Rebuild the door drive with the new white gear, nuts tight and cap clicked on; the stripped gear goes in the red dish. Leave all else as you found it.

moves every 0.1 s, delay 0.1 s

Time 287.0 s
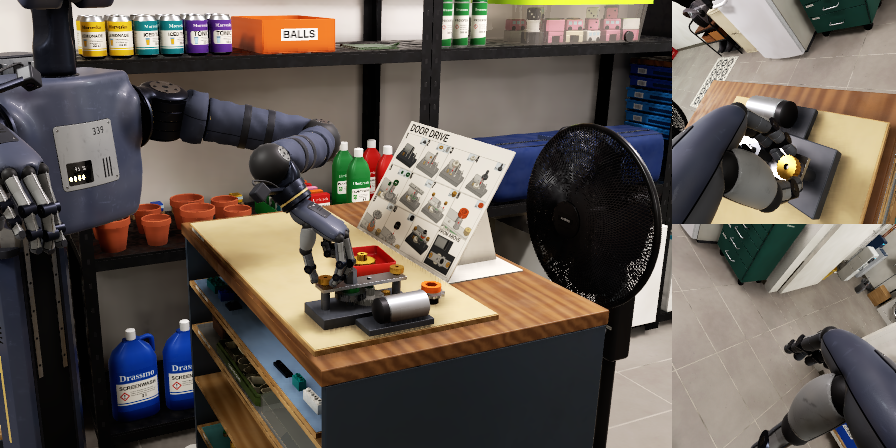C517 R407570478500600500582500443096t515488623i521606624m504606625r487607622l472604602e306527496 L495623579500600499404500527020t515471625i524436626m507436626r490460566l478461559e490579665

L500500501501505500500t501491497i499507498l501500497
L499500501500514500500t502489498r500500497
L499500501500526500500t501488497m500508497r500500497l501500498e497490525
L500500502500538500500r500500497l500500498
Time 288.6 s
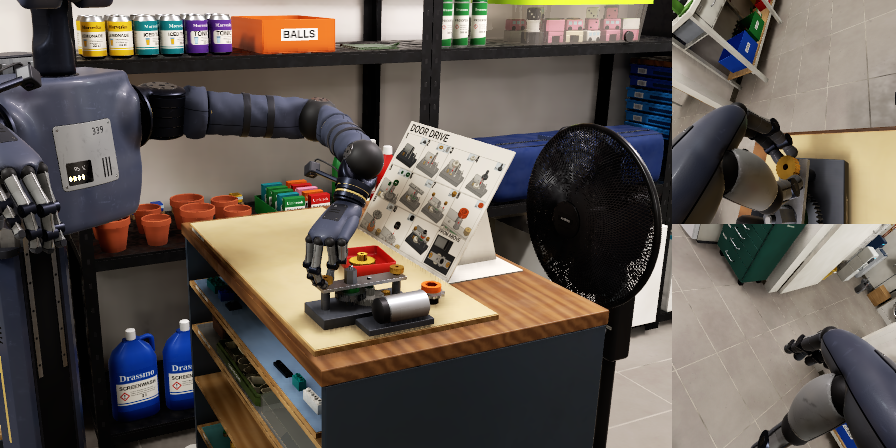C517 R406570478500600500582500443096t515488623i521606624m504606625r487607622l472604602e306527496 L495623579501600500570500571018t516471624i524439625m506437625r490457556l478459551e492569666

L500500499500552500500
L500500499501550500500
L500500499501541500500e500497461
L500500499501530500500t499489497i499504499m500506498
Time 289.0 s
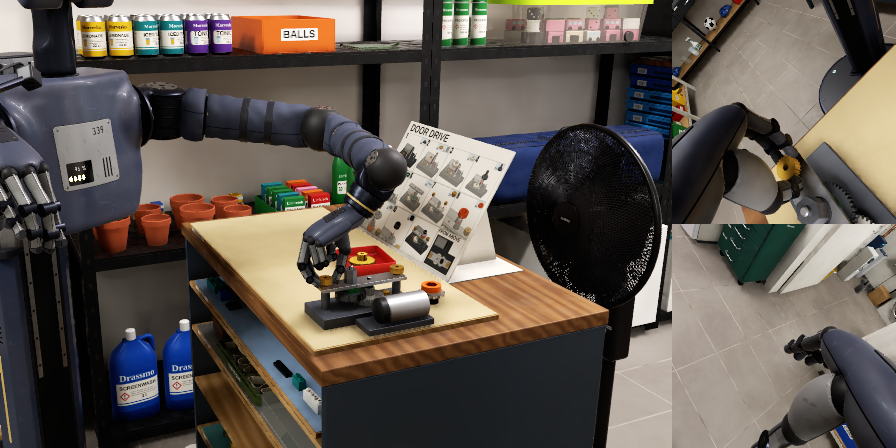C517 R407570478500600500582500443096t515488623i521606624m504606625r487607622l472604602e306527496 L495623579500600499600500504018t516472624i524439625m506438625r490457556l478459551e493570648

L500500499501518499500t499495499i499502500m500502500
L500500499501508499500t499500500i500499500m500499500
Lt500502500i500499500m500498500
L500500500500499500500t500503500i500498500m500497500
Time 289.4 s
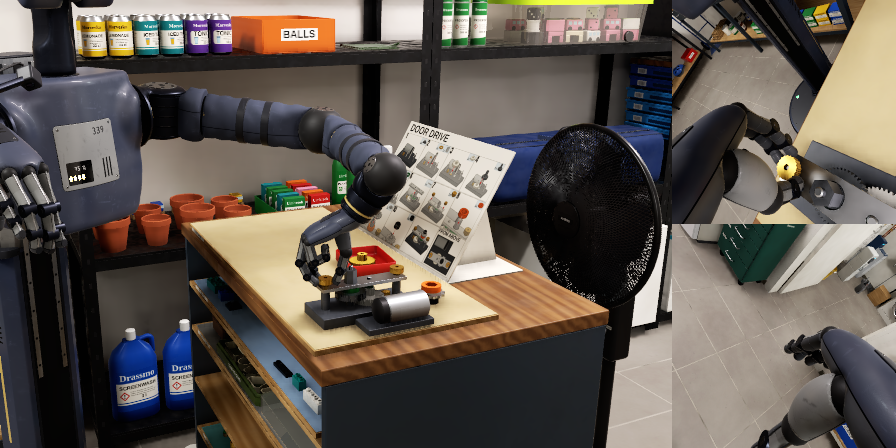C517 R407570478500600500582500443096t515488623i521606624m504606625r487607622l472604602e306527496 L495623579500600500598500482021t516473624i524438625m506437626r490457556l478459551e493569643

L500500500500492500500t500503500i500497500m500496500
L500500500500484500500t499504500i500493500m500494500r500501502l500501502
L500500501500472500500t499502500r500502506l501503503e501499526
L500500501500460500500r500501504l501502505
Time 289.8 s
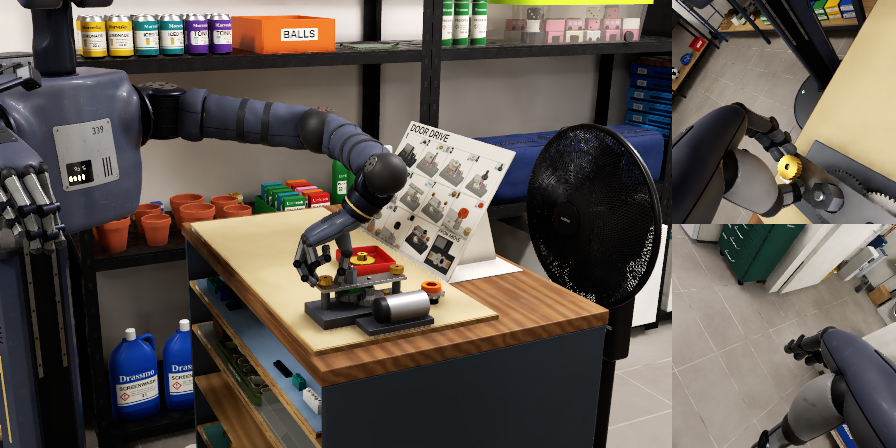C517 R406570478500600500582500443096t515488623i521606624m504606625r487607622l472604602e306527496 L495623579500600500600500498030t516477624i524432625m506431626r490458557l478459552e493569649

L500499501500452500500r500503504
L500500501499448500500r500502504l500500503e495499550
L500499501499446500500
L500499500499446500500l500500502
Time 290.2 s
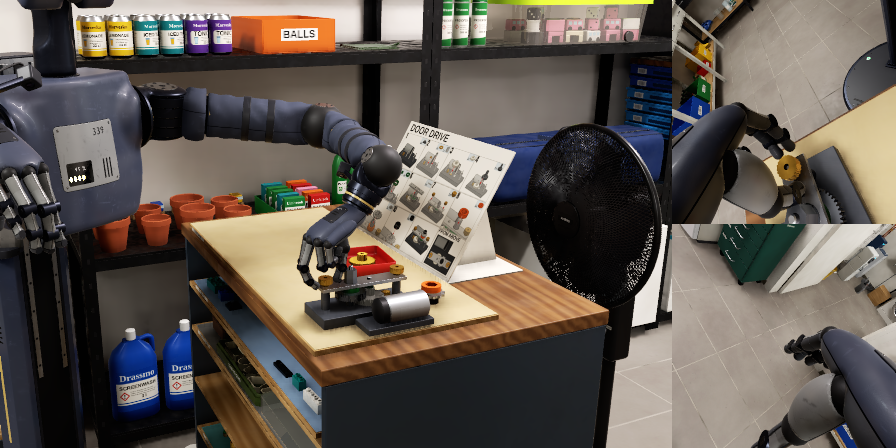C517 R407570478500600500582500443096t515488623i521606624m504606625r487607622l472604602e306527496 L495624579500600500576499565033t515477624i524430625m506430626r491461563l479461557e491569669

L500499500499451500500r500500502e491490536
L500499500499457500500l500500502
L500499500499460500500r500499501
L499500500499462500500
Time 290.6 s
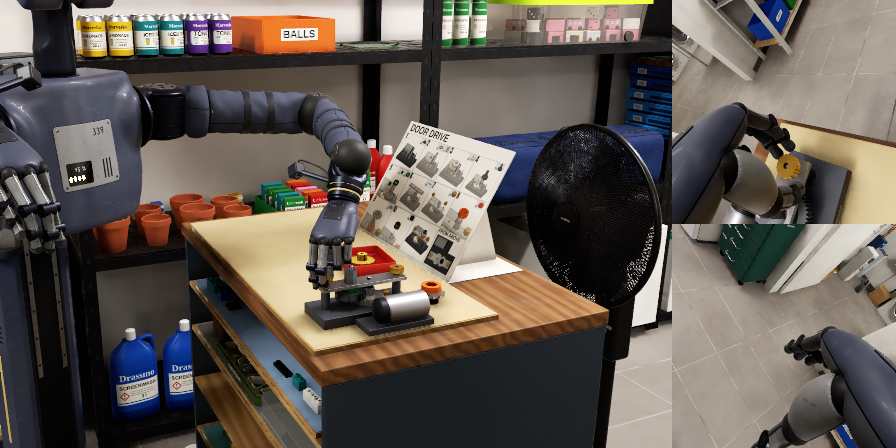C517 R406570478500600500582500443096t515488623i521606624m504606625r487607622l472604602e306527496 L495623579500600501517499599033t515477624i524430625m506429626r491461566l478461559e488565680

L499500500499463500500e497502506
L499500500500462500500e498517503
L500500500500458500500e499530495
L501500499500453500500e503528484
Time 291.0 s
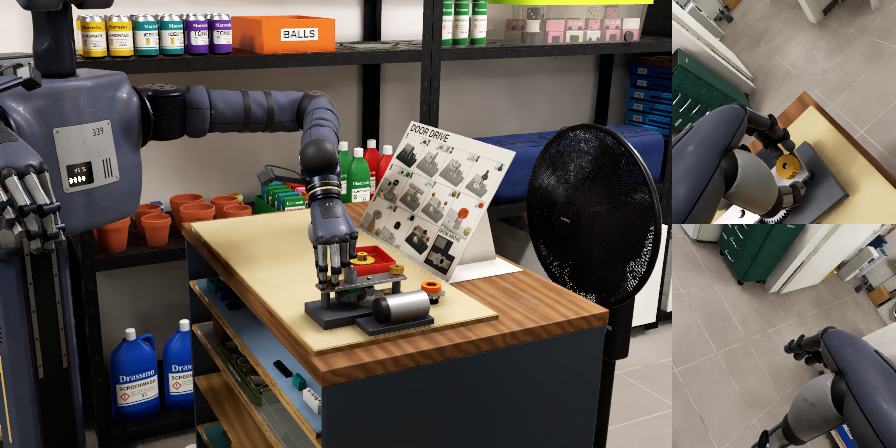C517 R406570478500600500582500443096t515488623i521606624m504606625r487607622l472604602e306527496 L495623579500600500461500592033t515477624i524430625m506429626r491460566l478461560e487571682

L501500499500451500500
L501499499500452500500t500497500i499503500m500503500
L500499499500460499500t500489500i499506500m500506500
L500500500500471499500t500495500
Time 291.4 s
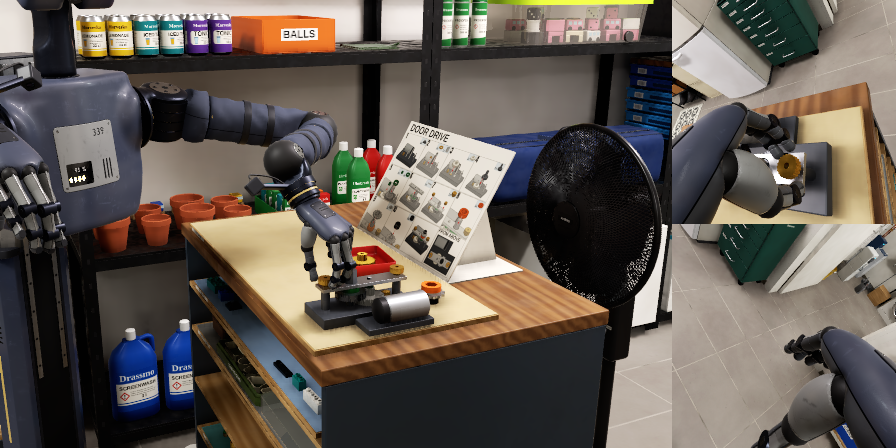C517 R407570478500600500582500443096t515488623i521606624m504606625r487607622l472604602e306527496 L495623579500600499411500546029t515475624i524431626m506431626r491460566l478461560e490578669

L500501501501484500500t500495500i500506500m500506500
Lt500499499i500501499m500501499
Lt500493498i500502499m500503498l501500499
Lt501488497i499504499m500504498r500500497l501500497
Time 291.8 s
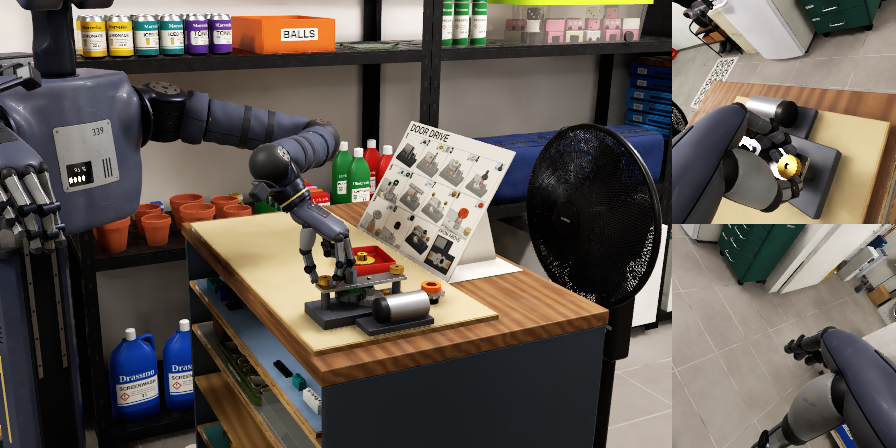C517 R407570478500600500582500443096t515488623i521606624m504606625r487607622l472604602e306527496 L495623579500600499404500527021t515471624i524436625m506436625r491460566l478461560e491579665

Lt501487497i499506499m500505498
L500500500500507500500m500505498r500500497l501500497
L500500500500516500500i499506498m500506498r499500497l501499497
L500500500500529500500
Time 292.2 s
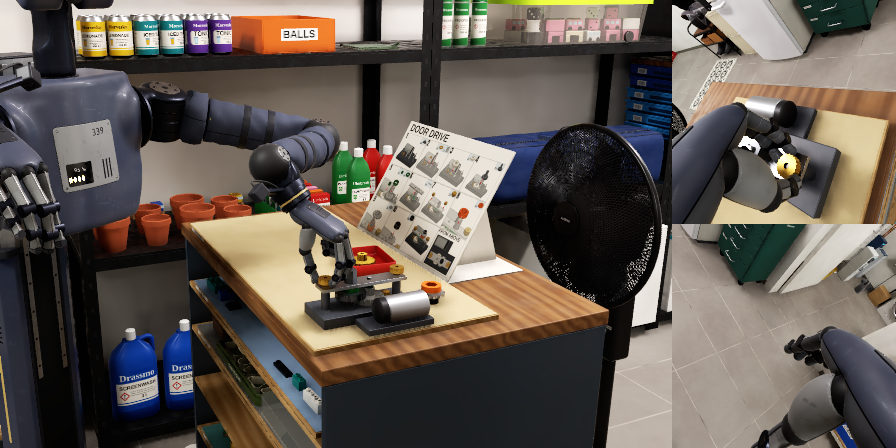C517 R406570478500600500582500443096t515488623i521606624m504606625r487607622l472604602e306527496 L495623579500600500406500534018t515470624i523436625m506436625r491460562l479461556e490578668

L500500500500541500500t501488496r500500497l500500498
L500500500500547500500r500499497l500500498e492486534
L500500500500549500500e494478527
L499500500500547500500e498470515
